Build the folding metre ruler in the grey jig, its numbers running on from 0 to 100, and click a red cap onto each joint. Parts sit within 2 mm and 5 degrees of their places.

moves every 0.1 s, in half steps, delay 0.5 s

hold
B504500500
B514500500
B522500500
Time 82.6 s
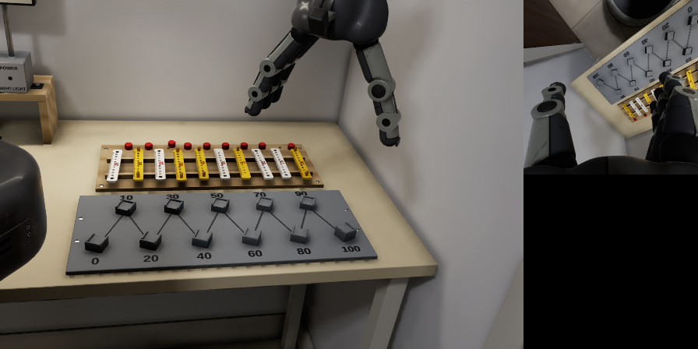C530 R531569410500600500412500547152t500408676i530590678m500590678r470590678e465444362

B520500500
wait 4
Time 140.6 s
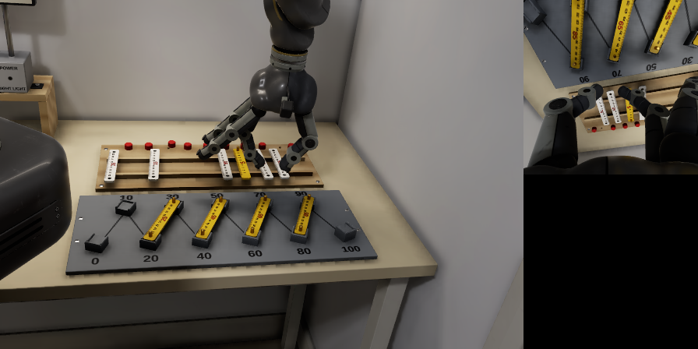C530 R518613458497600501400497503025t500475676i530622660m500523678r470620661e486472400

R497514505
R500508500r500505496
Rr500502498
Rr500501499
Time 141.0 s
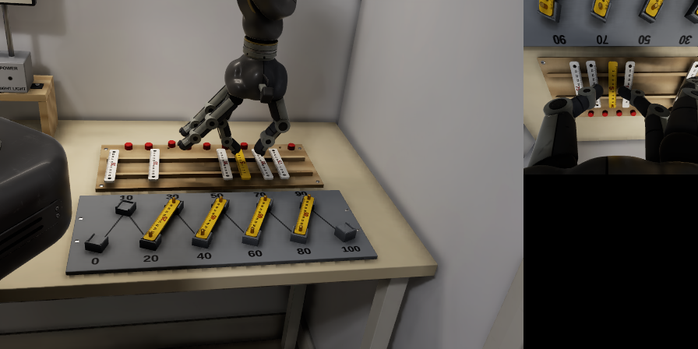C530 R507616475497600499401497484025t500475676i530622659m500523678r470618663e481479410

hold
hold
R503504500t500502499i500503498m500497499
R506508501502500499500t500508497i500500499m500488496r500497503
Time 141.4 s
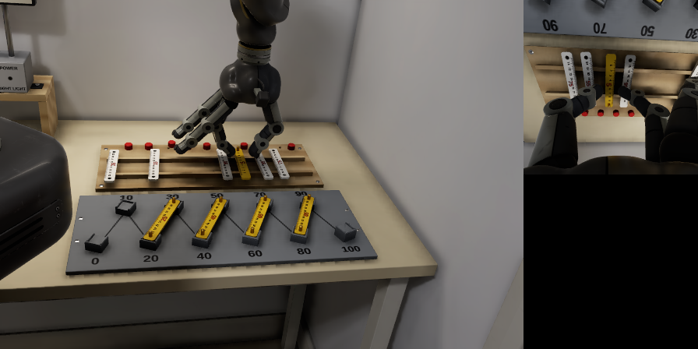C530 R506619476497600499402497483025t500475676i530622659m500523678r470624658e481481411

R506510501t500502499i500502498m500496499r500499500
R503510500t500509498i500497503m500488496r500497502
R500510500t500499501i500502499m500501501r500502498
R500510500t500505499i500496503m500493498r500497502
R500508500t500496502i500502498m500508503r500503498
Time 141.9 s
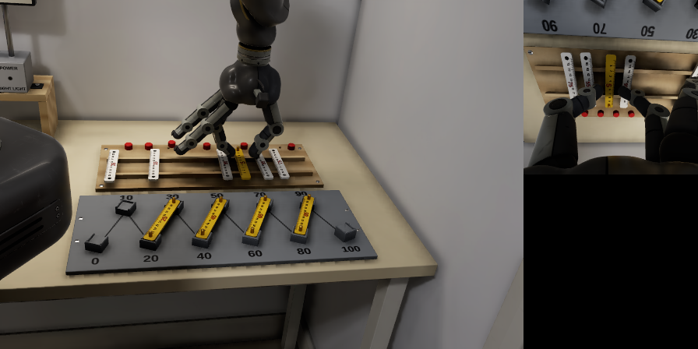C530 R507620476497600499402497483023t500475675i530623659m500522677r470624657e482481411

R500506500i500504496
R499508498i500505496m500508503
R496510498i500505496m500507503
R496514498m500508503
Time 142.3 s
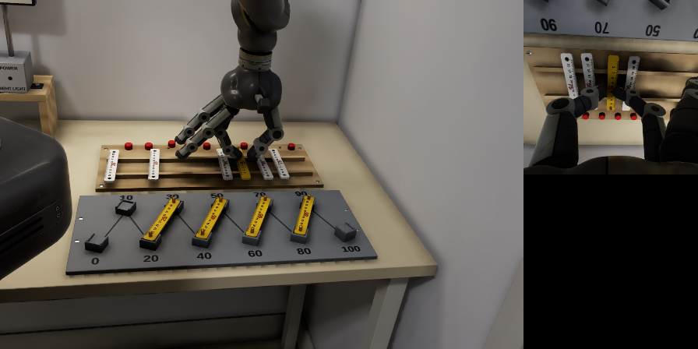C530 R507622476498600500402498483008t500481674i530623659m500512675r470622659e482482412

R496516498m500509504
R496518498m500511505
R496518498m500513506
Rm500514506
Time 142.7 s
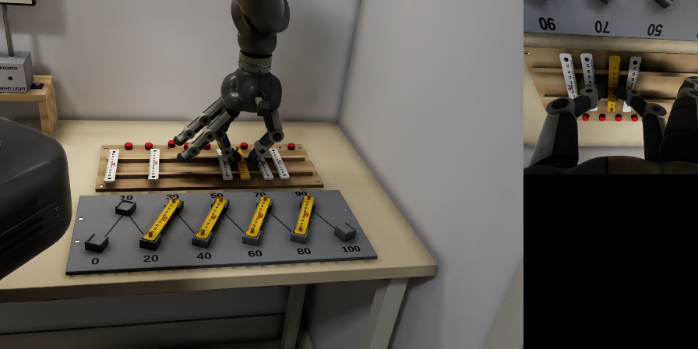C530 R507623476498600500402498483013t500478675i530621660m500515675r470625657e482483412

Rm500516507
Rm500517507
Rm500519508
Rm500520508
R496514498m500521508
R496508498m500522508
R493500498m500523508
R493492498m500522507
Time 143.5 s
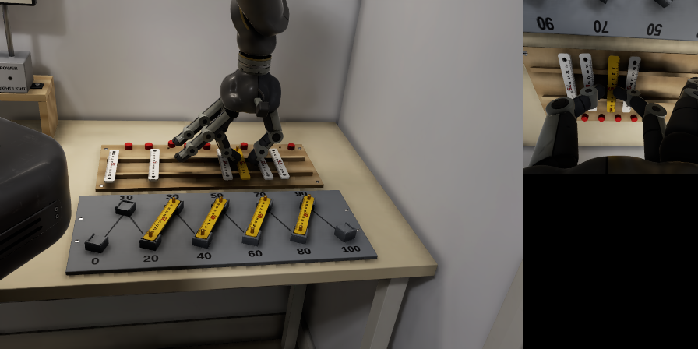C530 R507623476498600500402498483013t500478676i530623658m500514675r470625657e483484412

R495490497
R499488498m500507501
R500488500m500495498
R500492500m500485496
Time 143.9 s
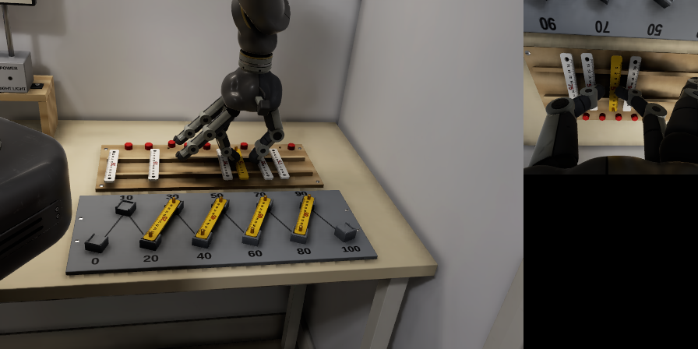C530 R507622476498600500402498483019t500478676i530623658m500520678r470625657e483483412

Rm500485495
hold
Rm500495498
hold
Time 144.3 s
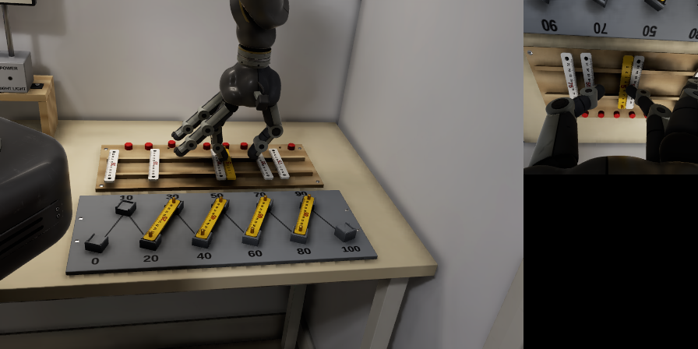C530 R507620476498600500402498483037t500478676i530623658m500538683r470625657e482481411

R498498501t500497500m500502500
R497484500
R492470499
R472480494
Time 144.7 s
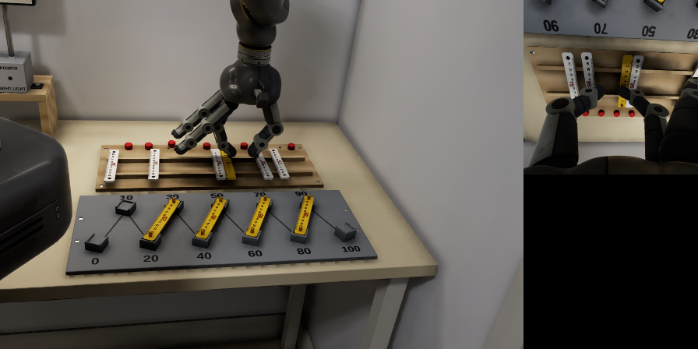C530 R507619476498600500402498483021t500478676i530623658m500522678r470625657e482480411

R457502494t500499500
R468518495
R488522497
R499516498
R500508500
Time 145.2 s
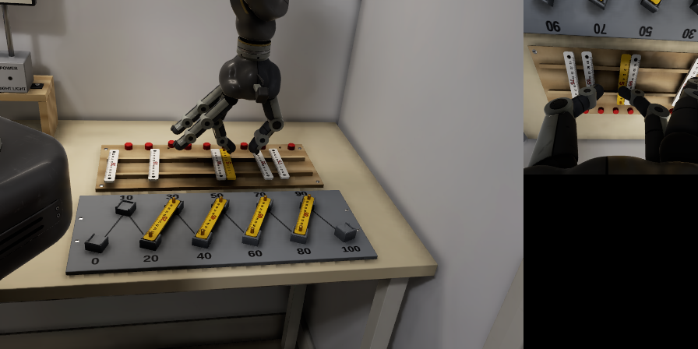C530 R506616476498600500402498483025t500475676i530623658m500523678r470625657e481478410

hold
hold
R500500500
hold
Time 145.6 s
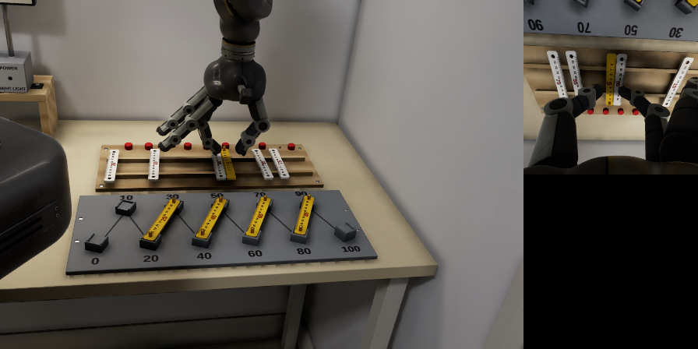C530 R499618475498600500402498483026t500474676i530623658m500524678r470625657e478477411

Rt500501500m500499500
R506500501t500504499i500500499m500494498r500498501
R508500501498498501500t500501500i500501498m500499500r500499500
R511500501t500504499i500501499m500494498r500499501
R510500503t500500501i500505496m500501501r500502499
R506504501
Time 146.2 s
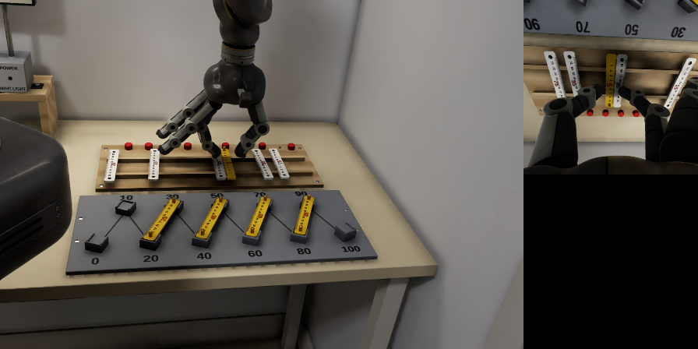C530 R499619475498600500402498483026t500474676i530623658m500524678r470625657e478478411

R503508500t500499500
R501510502
R500510500
R499510498
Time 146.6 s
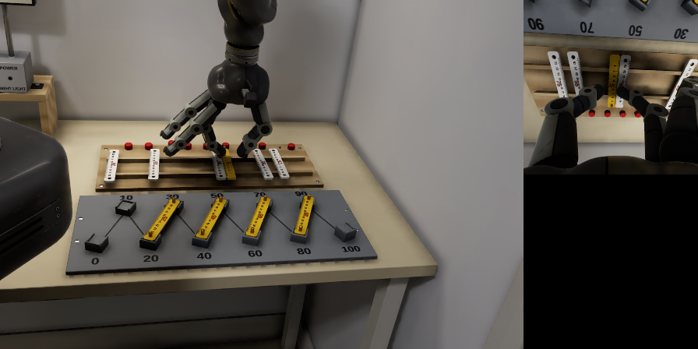C530 R501619475497600499402497482019t500477675i530620661m500519677r470624657e480479411

R499510498
R497508500
R494508499
R492512499
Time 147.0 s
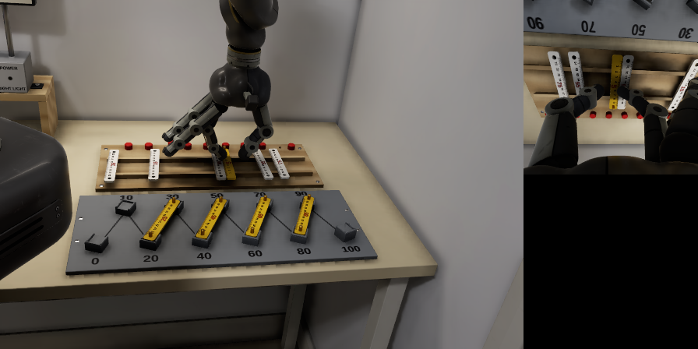C530 R502621475497600499402497482021t500476676i530625657m500521678r470624658e480480412

R501500502m500503501
hold
R503500500
Rm500502501
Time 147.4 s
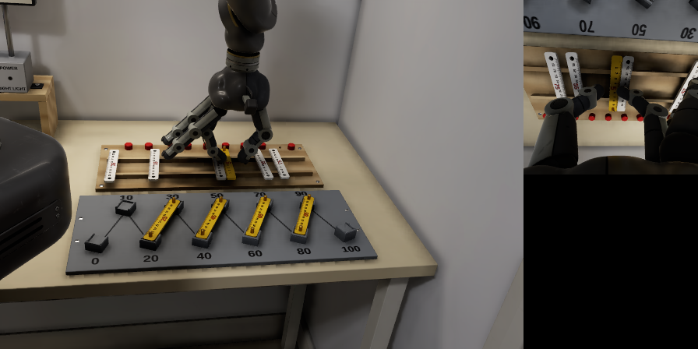C530 R501622475497600499402497482020t500476676i530625657m500520677r470624658e480481412

hold
Rm500502501
hold
R500498500m500502501
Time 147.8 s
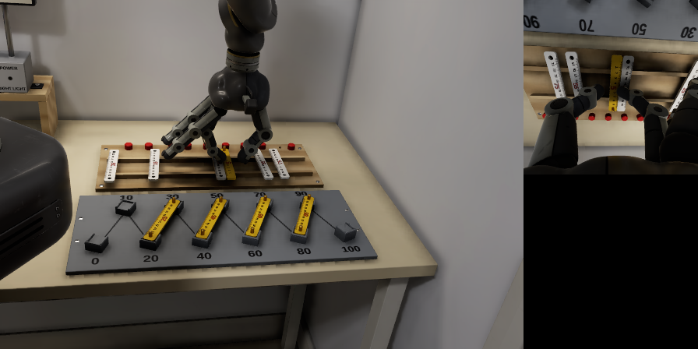C530 R501622475497600499402497482021t500476676i530625657m500521677r470624658e480481412

R500494500502502499500
R500490500
R499490498500500500500m500499500
R500490500
R500492500
R500494500
R500496500
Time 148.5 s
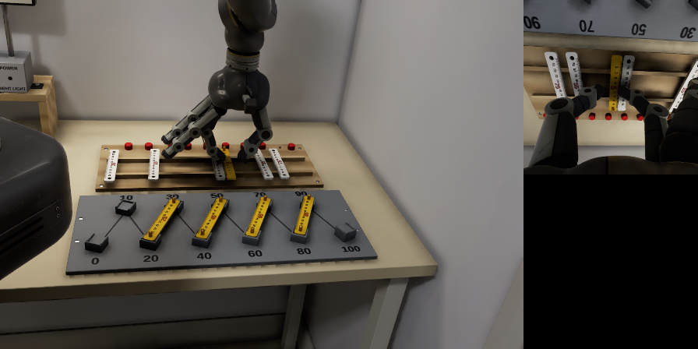C530 R501621475498600500402498483023t500476676i530625657m500523679r470624658e480480412

hold
hold
hold
R501502502
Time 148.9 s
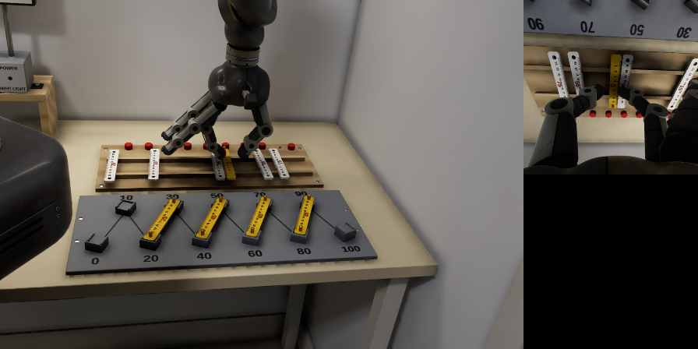C530 R501620475497600500402497483022t500476676i530625657m500522678r470624658e480479411

R503506500
R503510500
R502510499
R500510500
R500510500
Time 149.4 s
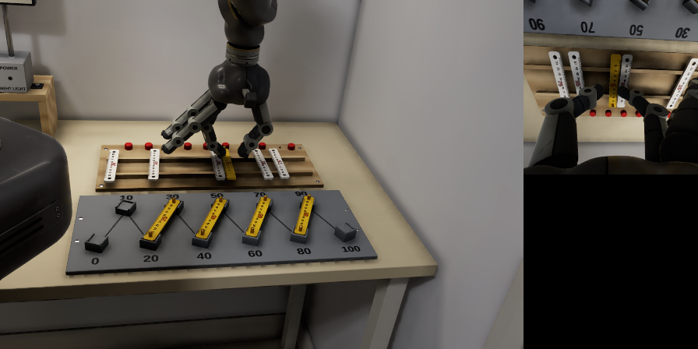C530 R501619475497600500402497483022t500476676i530625657m500522678r470624658e480479411

R497508500
R493506498
R492508499
R493508498m500501500
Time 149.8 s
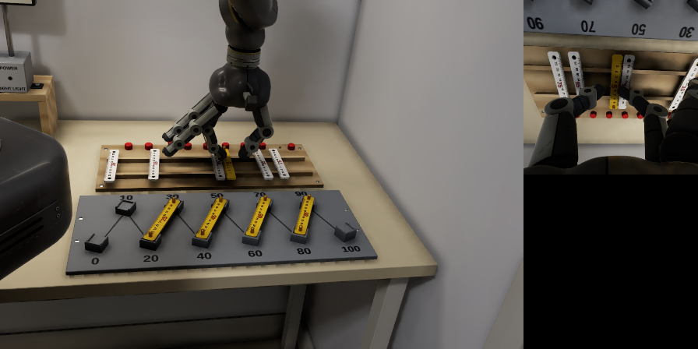C530 R502621475497600500402497482022t500476676i530625657m500522678r470624658e480480411

R494510499
R494514499m500504501
R500500500m500506502
R500498500m500508503
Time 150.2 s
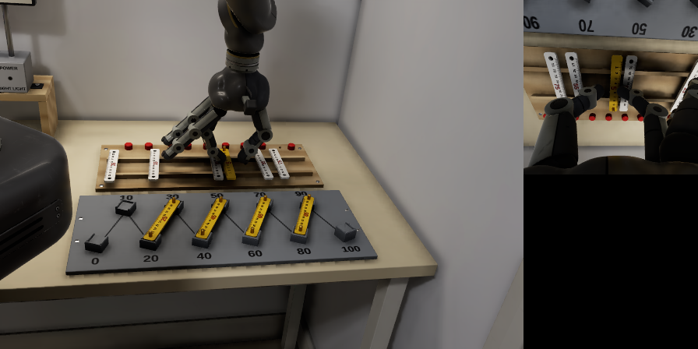C530 R501623475497600500402497483021t500476676i530625657m500521678r470624658e480481412

Rm500507503
hold
hold
hold
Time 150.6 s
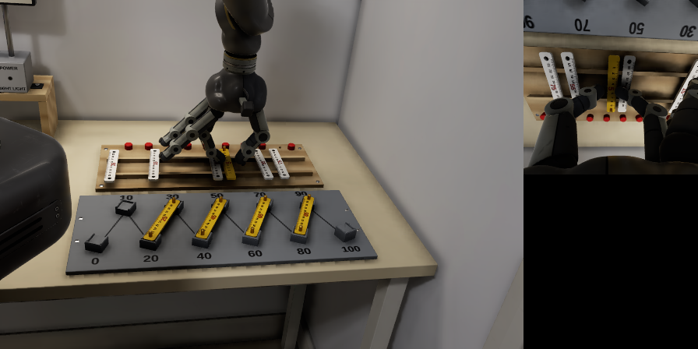C530 R500623475497600500402497483017t500476676i530625657m500517676r470624658e480481412

R496500498
R496496498
R498490501
R501488502m500499500
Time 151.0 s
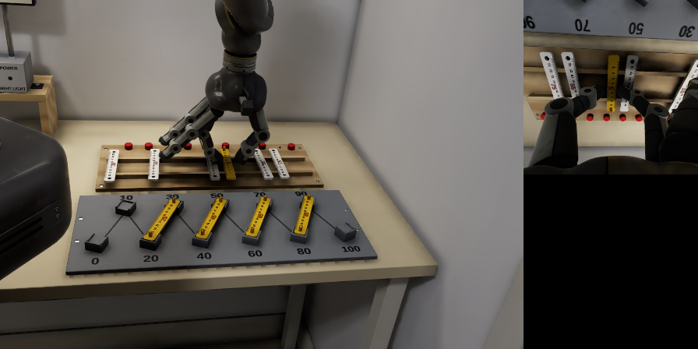C530 R500623475497600500402497483023t500476676i530625657m500522678r470624658e480481412

R500488500m500497499
R500490500
R500492500
hold
hold
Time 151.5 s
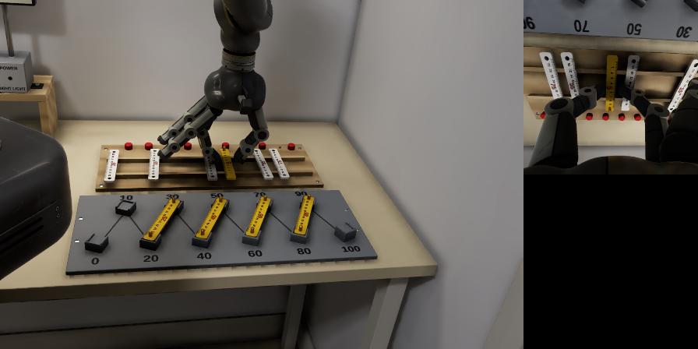C530 R500621475497600500402497483025t500476676i530625657m500525679r470624658e479480412

hold
R503502500
R503506500
R503508500
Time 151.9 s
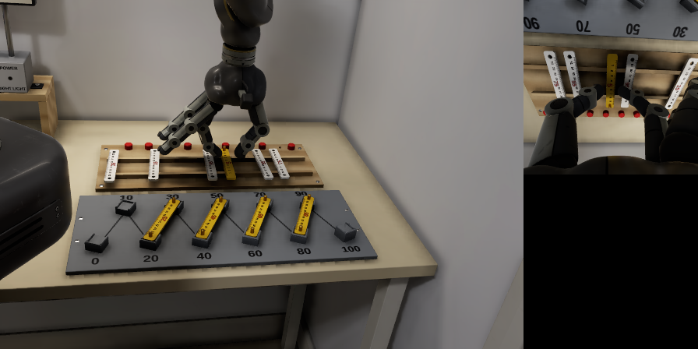C530 R500619475498600500402498482023t500476676i530625657m500523678r470624658e479479411

R502510499
R500508500
R500508500
R500508500
R500508500
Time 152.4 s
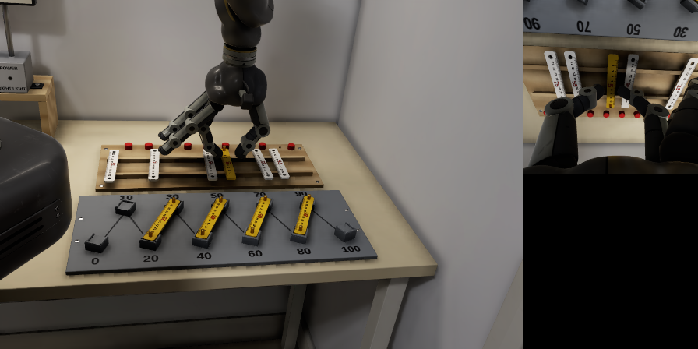C530 R500620475497600500402497483023t500476676i530625657m500522678r470624658e480479411

R500506500
R497508500
R496508498
R496508498
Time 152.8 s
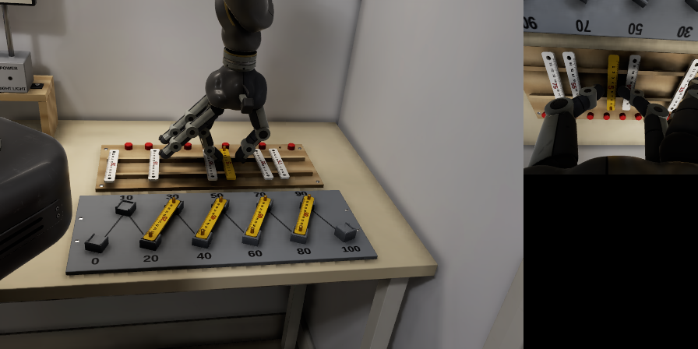C530 R500622475497600500402497483023t500476676i530625657m500522678r470624658e480481412

R497506500
R500504500
hold
hold
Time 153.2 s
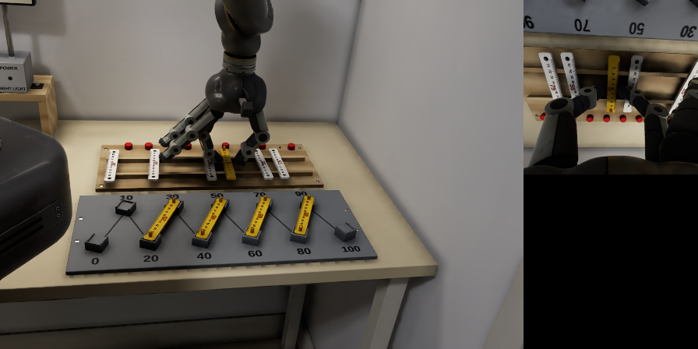C530 R500624475497600500402497483023t500476676i530625657m500522678r470624658e480481412

hold
Rt500504501m500494500
hold
Rt500505500m500494500
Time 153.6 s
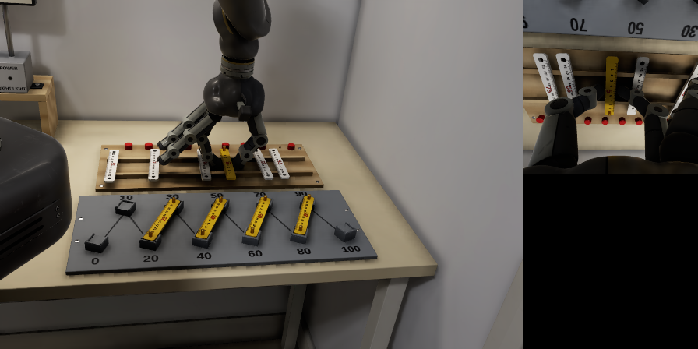C530 R500625475497600500402497483023t500476676i530625657m500522678r470624658e480482413

Rt500506500m500498500
Rt500503499i500498501m500495498r500500499
Ri500496504m500494497r500497502
R499492498i500493506r500496503
R498476497i500492506m500495498r500498501
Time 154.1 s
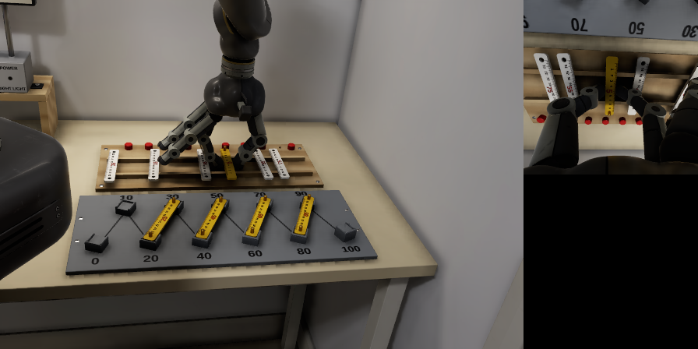C530 R500625475498600500402498483015t500479676i530625657m500518679r470624658e480482413

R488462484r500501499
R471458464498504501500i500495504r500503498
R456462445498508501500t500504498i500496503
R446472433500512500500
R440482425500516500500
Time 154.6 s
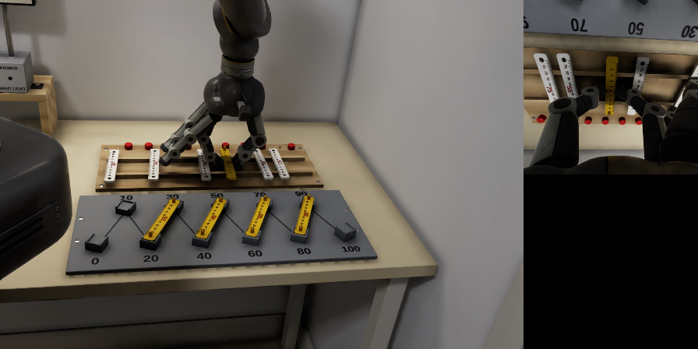C530 R499625475498600500402497483014t500479676i530621660m500517678r470617664e480482413

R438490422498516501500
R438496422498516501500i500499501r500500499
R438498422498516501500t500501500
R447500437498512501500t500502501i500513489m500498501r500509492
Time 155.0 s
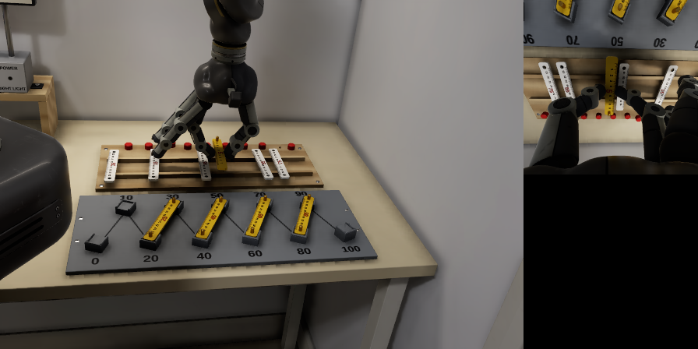C530 R494616468497600500401497485014t500479676i530614666m500517678r470615665e476472407

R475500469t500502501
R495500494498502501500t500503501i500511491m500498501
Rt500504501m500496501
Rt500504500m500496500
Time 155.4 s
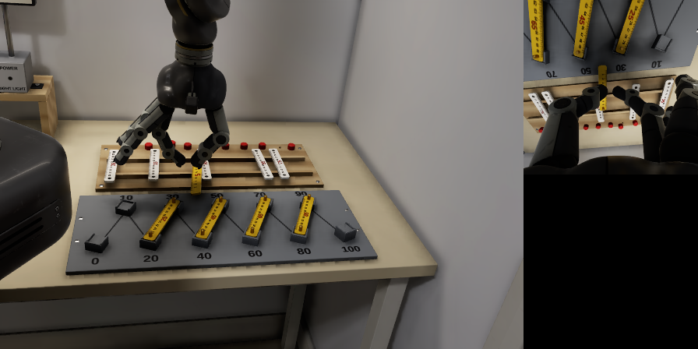C530 R480614451497600501400497498007t500483675i530611667m500513677r470616665e469460400

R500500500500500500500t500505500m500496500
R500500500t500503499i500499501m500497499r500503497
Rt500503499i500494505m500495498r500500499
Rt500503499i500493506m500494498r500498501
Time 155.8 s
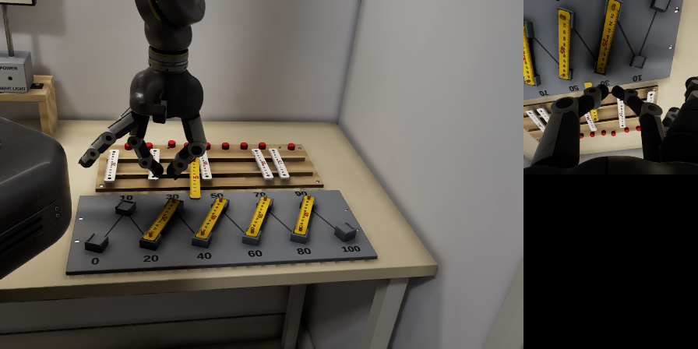C530 R473613442497600500400497504003t500485676i530624657m500511678r470621661e465457397

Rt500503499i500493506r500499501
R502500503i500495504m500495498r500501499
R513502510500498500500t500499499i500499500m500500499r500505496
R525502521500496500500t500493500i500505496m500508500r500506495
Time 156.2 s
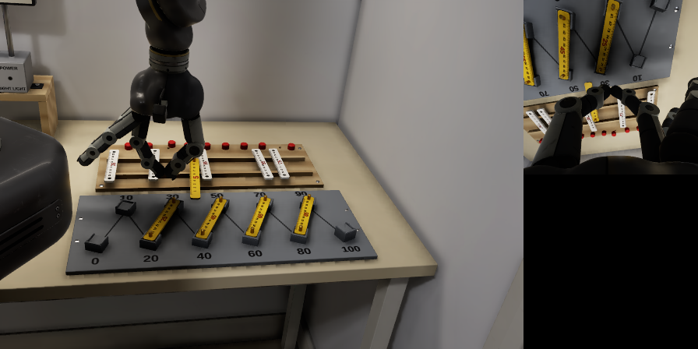C530 R473613442497600500400497504000t500488676i530624657m500509678r470621661e465457397

R540504534500490500500t500489500i500509493m500512500r500507494
R546506542500486500500m500511500
R541510536500482500500
R531514526502482499500
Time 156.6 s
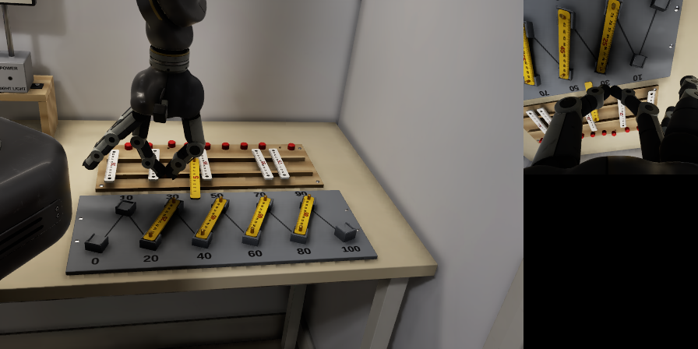C530 R474614443497600500400497503000t500488676i530616664m500508678r470618663e466457398

R516518513502490499500
R504520505500496500500
R501514502
R500506500
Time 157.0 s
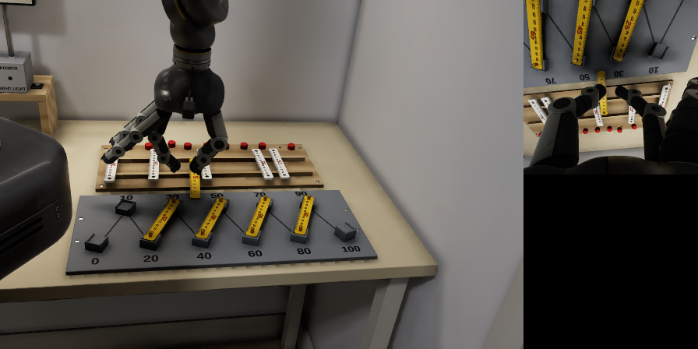C530 R482615451497600500400497495017t500479676i530625657m500519678r470624658e470461400

hold
R500500500
hold
hold
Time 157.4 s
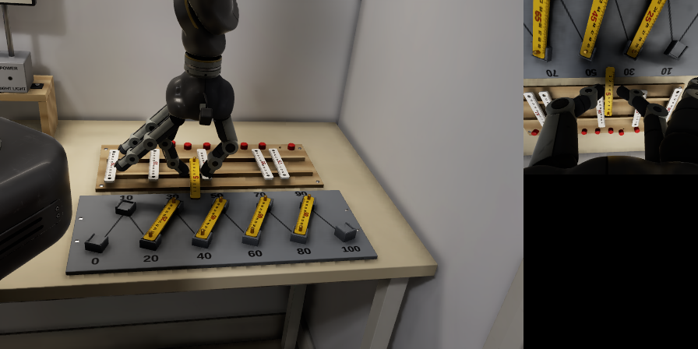C530 R485619453497600499401497488020t500477676i530625657m500521678r470624657e474466402

R502506499506500501500
R502512499513502500500
R502518496517502502500
R499520496517500502500
R500520497511500501500
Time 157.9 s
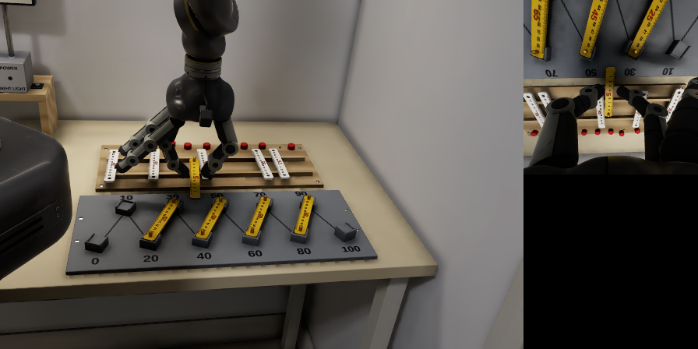C530 R485619453497600500401497488020t500477676i530625657m500521678r470625657e474466403

R500518500506500501500
R499514498
R499508498
R500504500
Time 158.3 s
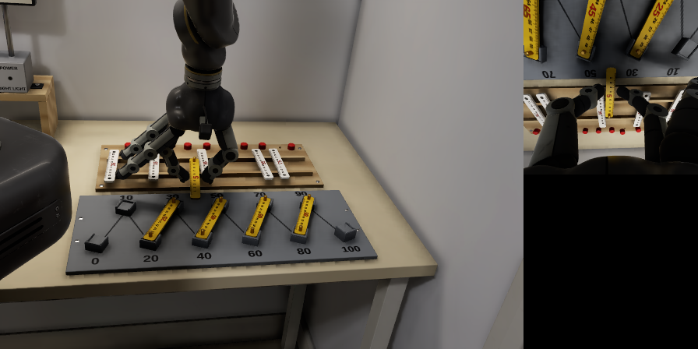C530 R486623453496599510401498488020t500477676i530625657m500521678r470625657e478467401

hold
hold
R500500500
hold
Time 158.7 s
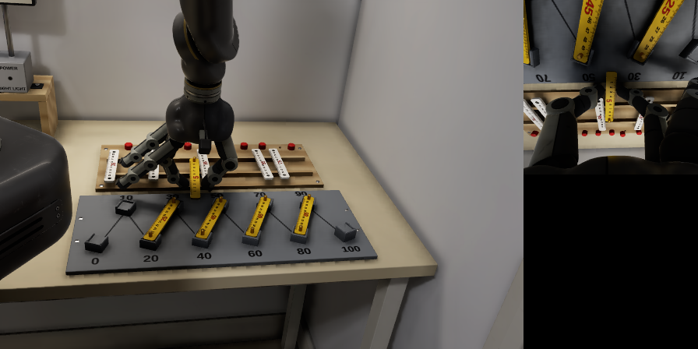C530 R486626453496599513401498488020t500477676i530625657m500521678r470625657e480468401

hold
Rt500505500m500495500
hold
Rt500505500m500495500
Rt500502499m500498499
Rt500503499i500497503m500495498r500497502
Ri500495504r500495504
R497500500497500500500t500504498i500494505m500494498r500495505
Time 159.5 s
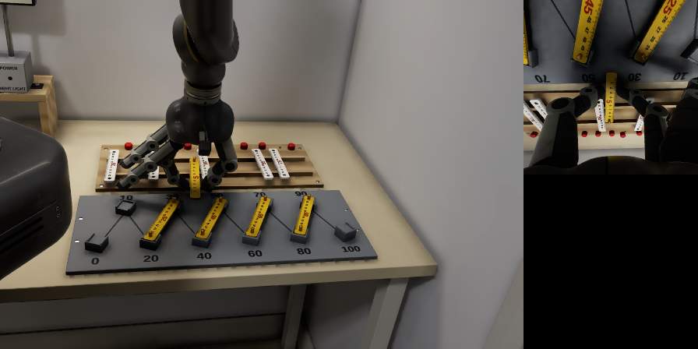C530 R486626453496599513401498488019t500478676i530625657m500520678r470625657e480469402

R492498499494498499500t500504499i500495504r500492506
R484496500492496499500i500494505r500494505
R482494499489496499500i500494504r500498501
R480496501490494497500
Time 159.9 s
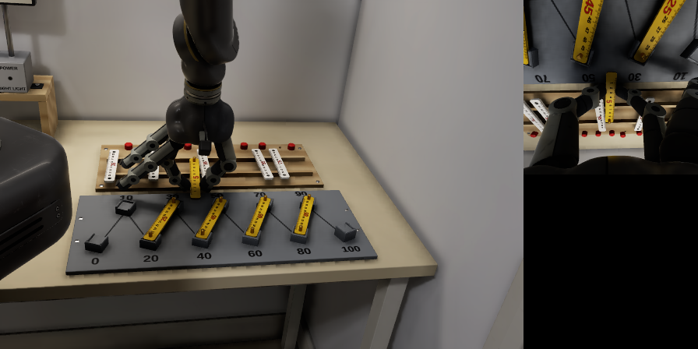C530 R486626453496599513401498488014t500480676i530624657m500518678r470624658e480469401

R480498501493492498500
R485498507497494500500i500498502
R490498516
R493500521501500502500
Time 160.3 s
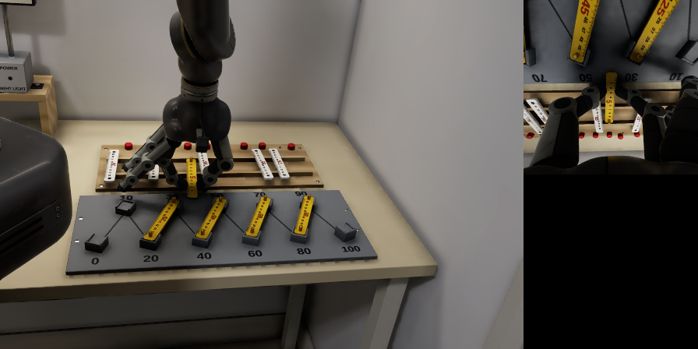C530 R483626453496600508401497486014t500481676i530616664m500518678r470612667e477468404

R494500525i500500499
R496500521500500500500i500502498
R497498515496500498500i500501499
R497498510493500498500i500499501
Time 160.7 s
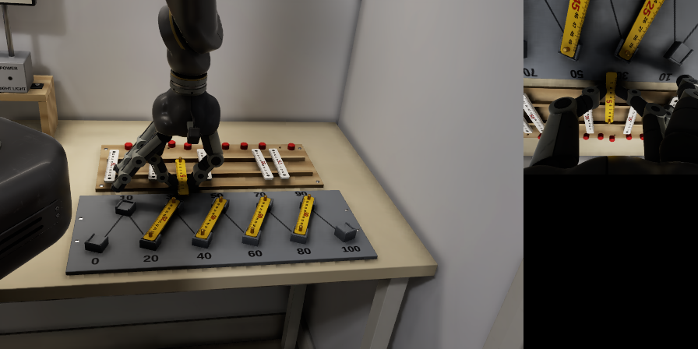C530 R480625453497600504402498482014t500481676i530613666m500518678r470611668e474468405

R498500504493500498500
R501500502
hold
hold
